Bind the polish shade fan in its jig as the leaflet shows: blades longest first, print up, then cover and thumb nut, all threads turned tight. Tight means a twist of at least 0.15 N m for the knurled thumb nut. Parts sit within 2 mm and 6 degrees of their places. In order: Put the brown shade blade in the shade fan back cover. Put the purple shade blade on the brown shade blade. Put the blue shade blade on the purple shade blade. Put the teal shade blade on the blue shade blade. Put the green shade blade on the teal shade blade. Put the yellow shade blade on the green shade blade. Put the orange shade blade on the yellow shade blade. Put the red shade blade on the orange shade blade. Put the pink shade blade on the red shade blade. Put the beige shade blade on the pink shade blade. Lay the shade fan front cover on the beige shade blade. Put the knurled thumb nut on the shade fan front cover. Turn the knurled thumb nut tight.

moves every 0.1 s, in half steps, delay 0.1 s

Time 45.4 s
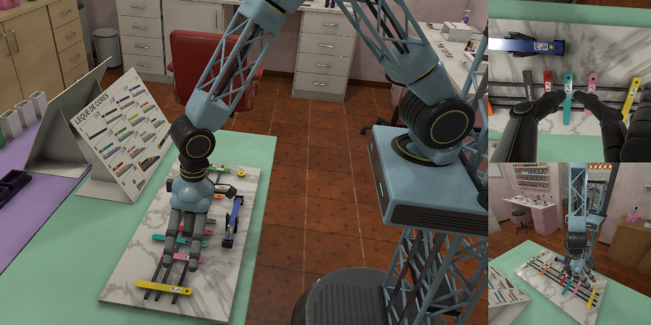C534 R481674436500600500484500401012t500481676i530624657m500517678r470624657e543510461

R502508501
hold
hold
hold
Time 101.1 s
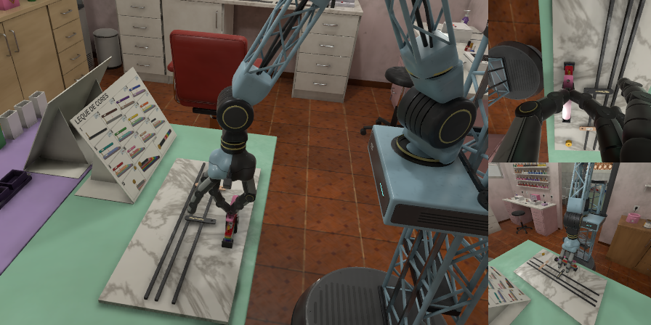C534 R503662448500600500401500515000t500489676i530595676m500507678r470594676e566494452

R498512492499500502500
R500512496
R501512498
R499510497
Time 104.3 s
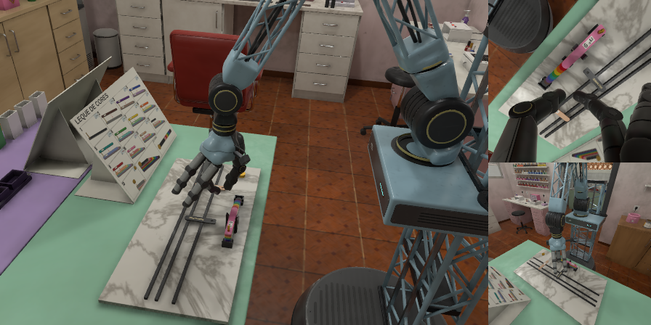C534 R497663472500600500422500438012t500481675i530625657m500516678r470625657e560496473

R477500587502426501500
R481500580502430501500
R483504569500438500500
R487512555500450500500
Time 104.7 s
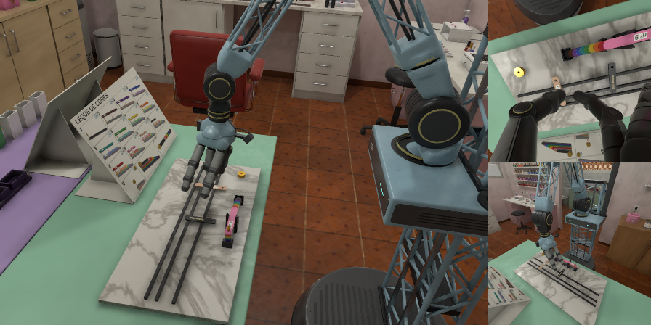C534 R492663490500600500467500406012t500481675i530625657m500516678r470625657e559499492

R489526540500466500500
R494542522502480501500
R498552511
R501550503
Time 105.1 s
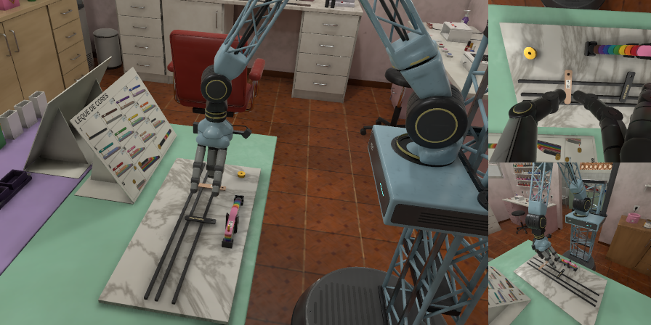C534 R490669496500600500484500401012t500481675i530625657m500516678r470625657e556502497

R502538501500500500500
R500522500
R500508500
hold
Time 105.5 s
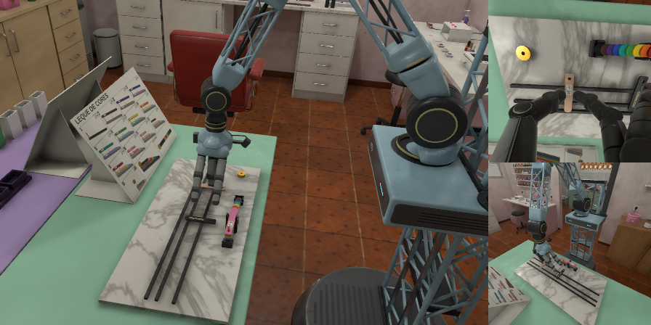C534 R490676496501600500484500401012t500481675i530625657m500516678r470625657e550507498

R500500500
hold
hold
hold
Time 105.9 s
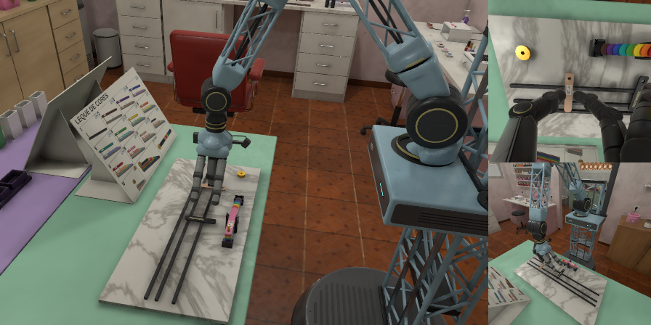C534 R490676496500600500484500401012t500481675i530625657m500516678r470625657e550507498

R501506498
R499512497
R498516499
R498514499
R500512500
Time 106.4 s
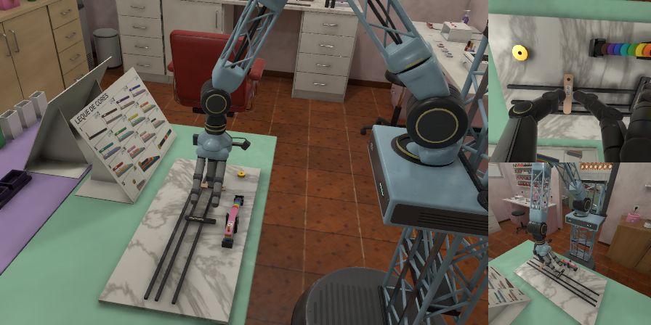C534 R490678496500600500484500401012t500481675i530625657m500516678r470625657e548509498

R500508500t500501500m500499500
R500506500t500504500m500495500
hold
Rt500504500m500495500
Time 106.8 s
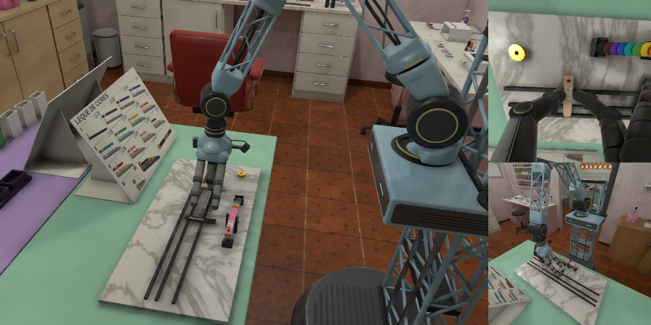C534 R490680496500600500484500401010t500482675i530625657m500515678r470625657e547509498

Rt500504500m500495500
Rt500504500m500495500
Rt500504500
Rt500504500
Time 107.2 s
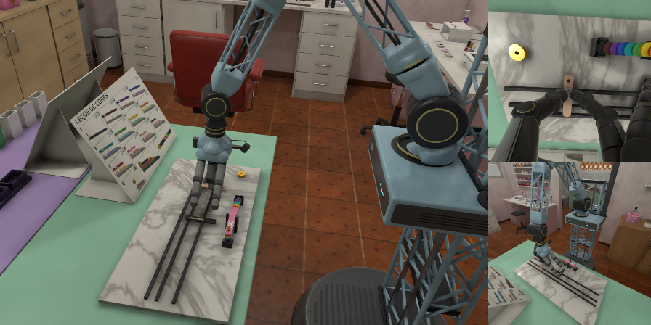C534 R490680496500600500484500401000t500486676i530625657m500509678r470625657e547509498

Rt500505500
Rt500506497i500499501m500489495r500498502
Rt500512494i500495504m500478489r500494505
Rt500517491i500491507m500470483r500493506
Rr500492506
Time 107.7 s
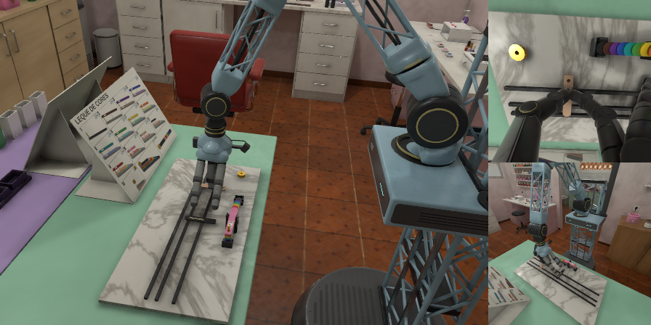C534 R490680496500600500484500401000t500489675i530623659m500508678r470622659e547509498

Ri500492506r500492506
R502496501i500492505r500492506
R502488501i500492505r500492505
R501470498500502500500i500492505r500492505
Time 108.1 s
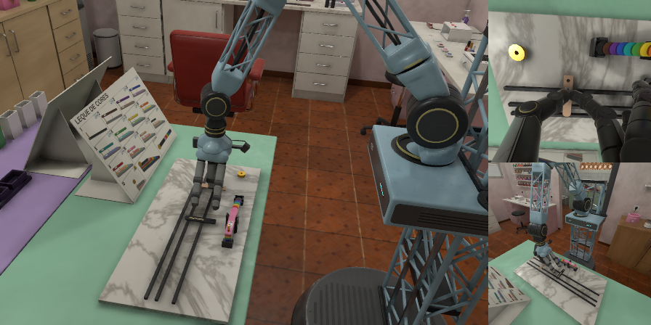C534 R490679496500600500484500401000t500489675i530611667m500508678r470612667e548509498

R503448492500508500500i500492505r500492505
R505434480500518500500i500492505r500492505e543458468
R509430466500530500500i500491504r500492504
R514442450500546500500i500493503r500493503
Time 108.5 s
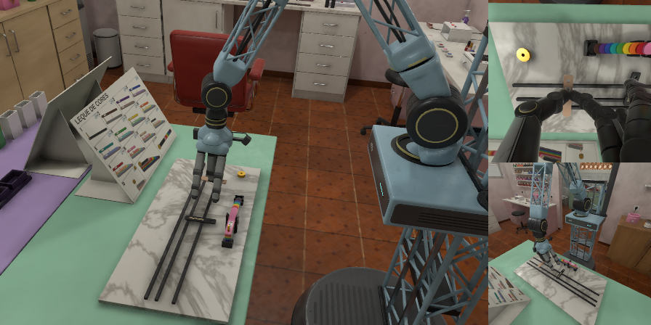C534 R491670494500600500479500402000t500489675i530603673m500508678r470603672e553503495

R517458438500558500500
R521478428498568499500i500498501r500497502
R521492421498572499500
R520498418498576499500
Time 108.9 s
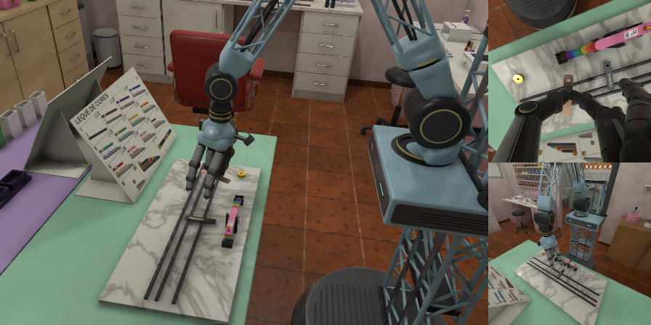C534 R495661481500600500438500422000t500489675i530596676m500508678r470596676e561496480

R523500418498576499500
R523500418498576499500
R523500420498574499500
R521500424498570499500
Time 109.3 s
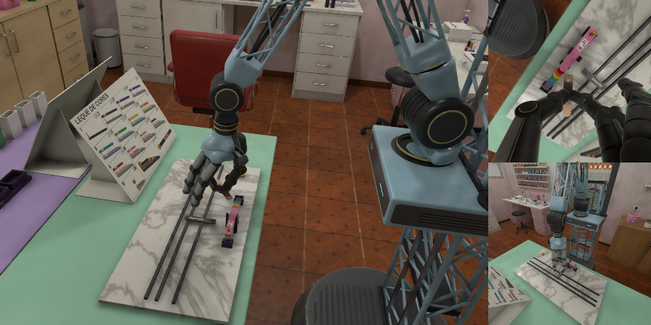C534 R499661466500600500409500458000t500489675i530595676m500508678r470595677e562495469

R519498432500564500500
R516500444500552500500
R512500458500538500500
R507502474498526499500
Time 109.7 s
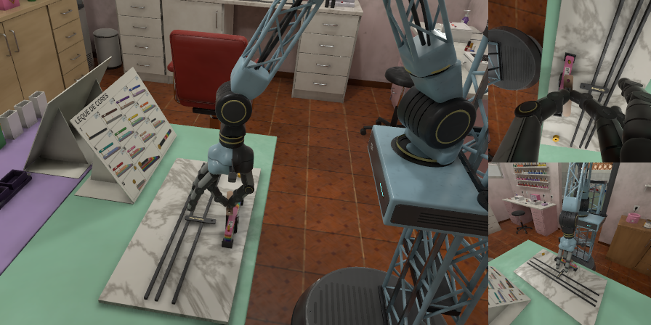C534 R503661451500600500400500506000t500489675i530595676m500508678r470595677e566494455

R504502486498514499500
hold
R501500498
R500500500500500500500
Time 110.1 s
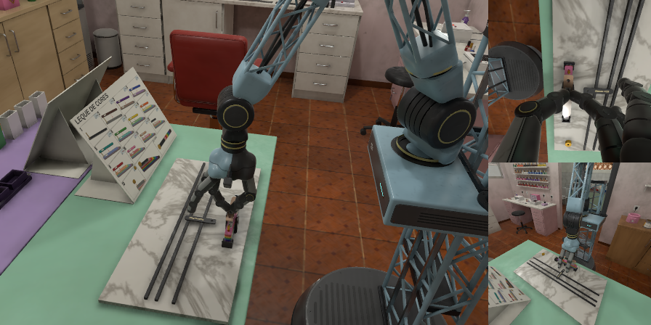C534 R503661448500600499401500515000t500489675i530595676m500508678r470595677e566494453

hold
hold
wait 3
R499504494
R499510490
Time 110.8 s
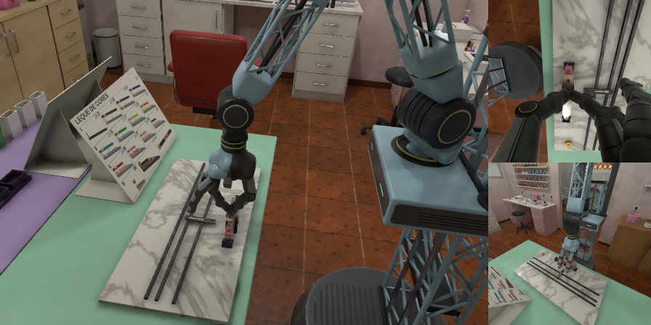C534 R503661448500600500401500515000t500489675i530595676m500508678r470595677e566494453

R497514489
R498514492
R499512494
R500510496
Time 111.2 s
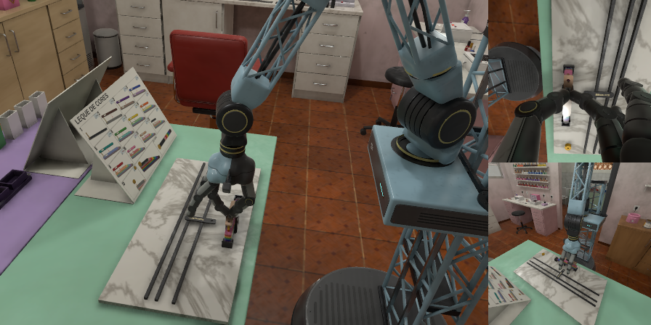C534 R503664447500600500401500515000t500489675i530595676m500508678r470595677e564496452

R501508498
R501508498
R500508500
R500510500
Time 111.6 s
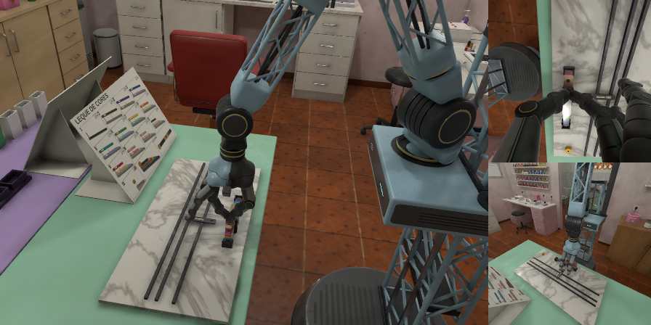C534 R503666446500600500401500515000t500489675i530595676m500508678r470595677e562497451

R499516502
R500522500m500471484r500500499
R500518500t500512494i500507497m500479489r500508496
R500508500t500501498i500517491m500496496r500520488
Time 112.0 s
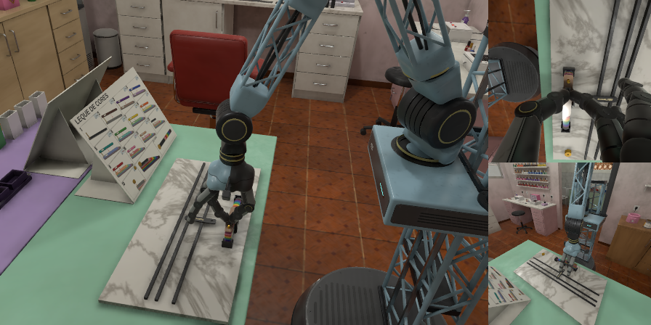C534 R503669446500600500401500515000t500489675i530595676m500508678r470594677e560498451

Rt500493501i500522487m500507500r500527482
Rt500493501m500509501r500521485
Ri500514489m500508501r500511492
Rt500495501r500505496
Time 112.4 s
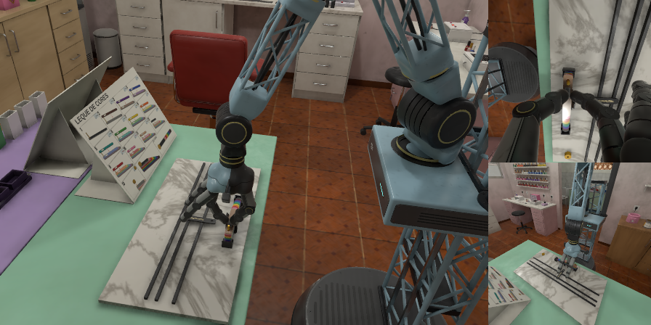C534 R503670446500600500401500515004t500485675i530616664m500512678r470620661e559499451

hold
Rt500499500
hold
hold
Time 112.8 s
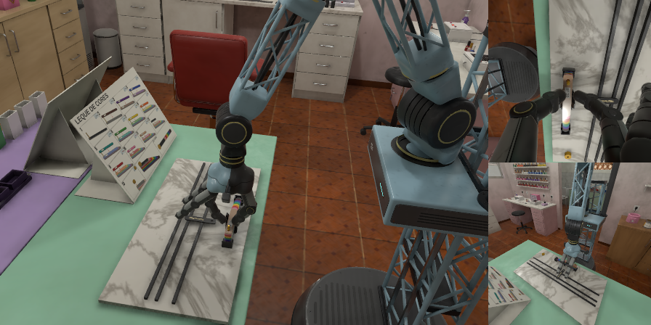C534 R503670446500600500401500515012t500481676i530624657m500517678r470623659e559499451

R500490500
R500478500
R499466502500498500500r500503497
R498462503500494500500
R494472506500482500500
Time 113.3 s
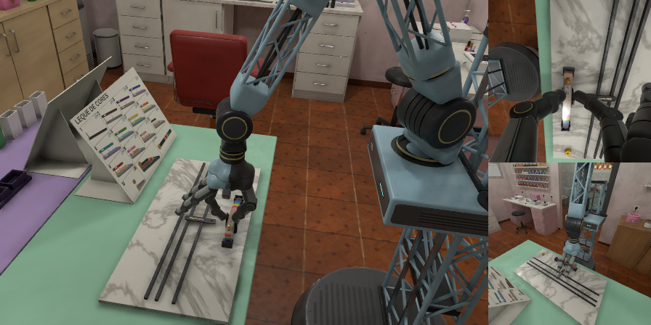C534 R503665446500600500401500514012t500481676i530624657m500517678r470623659e564496452

R488486509500470500500
R480498513503454499500
R476500516502442501500
R472500518500430500500
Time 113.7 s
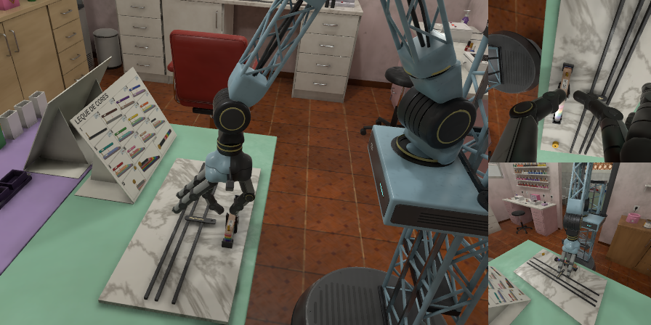C534 R500662448500600500401500489012t500481676i530624657m500517678r470622659e563496456

R470500522500426500500
R467500522500424500500
R471500520500422500500e480510537
R468498520500422500500e481510538
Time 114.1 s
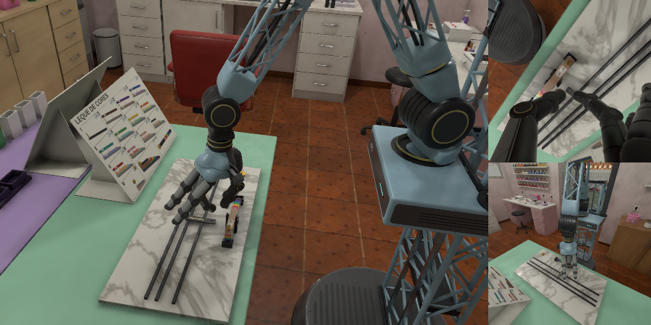C534 R494662452500600500420500441012t500481676i530624657m500517678r470622659e558498465

R468500520502424501500
R471500520502430501500
R474502519500436500500
R479510515500450500500
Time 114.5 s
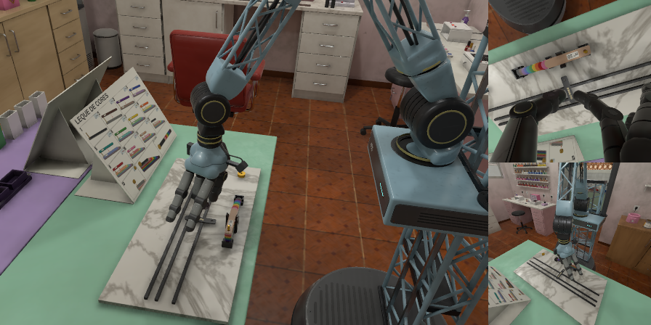C534 R488662456500600500460500408012t500481676i530624657m500517678r470622659e554500473

R484522511500462500500
R492540505500478500500
R496550502499488502500
R499552502
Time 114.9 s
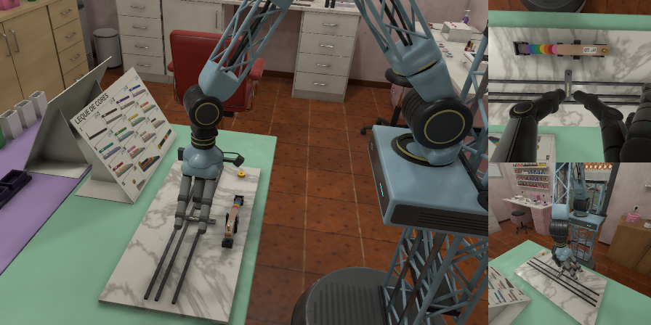C534 R485667458501600500483500401012t500481676i530624657m500517678r470622659e550503476

R499540502
R500524500
R500512500
hold
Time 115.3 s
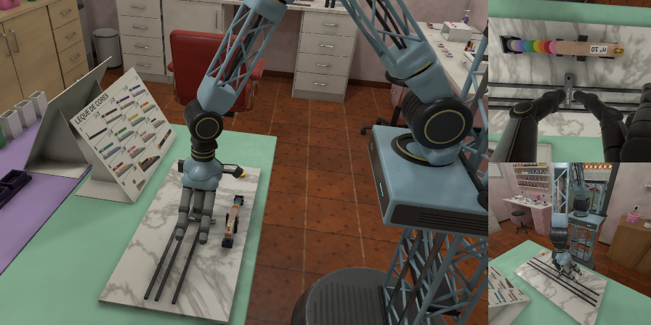C534 R485675458500600500485500401012t500481676i530624657m500517678r470622659e545508476

hold
hold
R500506500
R500512500
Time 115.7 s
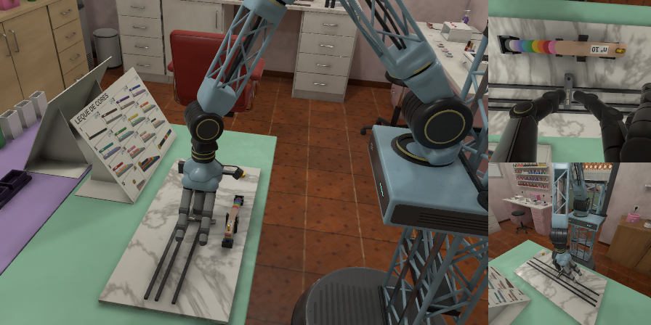C534 R485676458500600500485500401012t500481676i530624657m500517678r470622659e544508476

R500516500
R500516500
R500512500
R500510500t500502500m500499500r500502498
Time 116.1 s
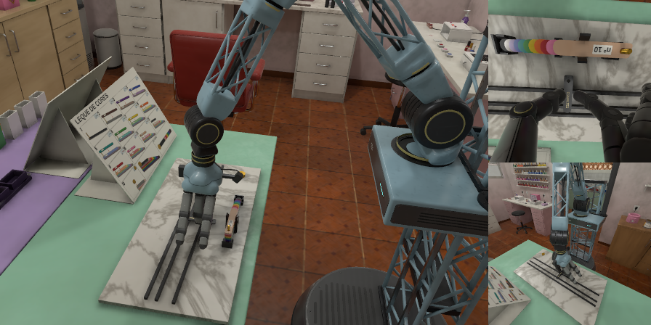C534 R485679458500600500485500401012t500481676i530624657m500517678r470622659e543510475

Rt500505500m500495500
R500504500t500505500
R500504500t500505500m500495500
Rt500505500m500495500
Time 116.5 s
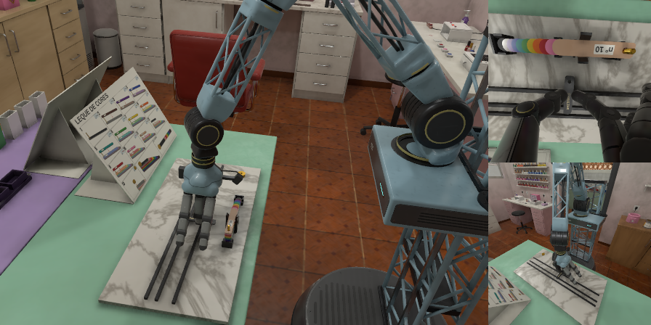C534 R485680458500600500485500401004t500485676i530624657m500512678r470621660e542510475

Rt500505500m500495500
Rt500501500m500499500
Rt500508497i500497503m500488495r500502499
Rt500515493i500493506m500478489r500498502
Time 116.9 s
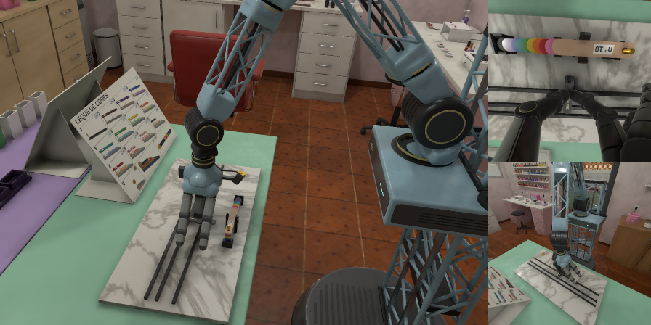C534 R485679458500600500485500401000t500488676i530624657m500510678r470621660e542510475

Rt500519490i500493506m500471484r500493505
Rt500518491i500492506r500492506
Ri500492506m500472485r500492506
R501502503i500492506r500492505
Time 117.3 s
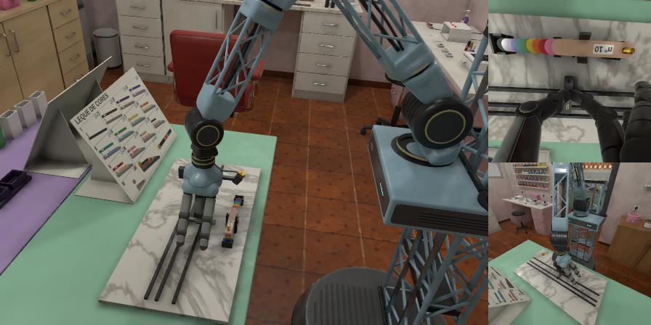C534 R485680458500600500485500401000t500490675i530616664m500509678r470615665e542510475

Ri500492505r500492505
R502496501i500492505r500492505
R502488501i500493504r500492505
R501470498500504500500i500492504r500492505
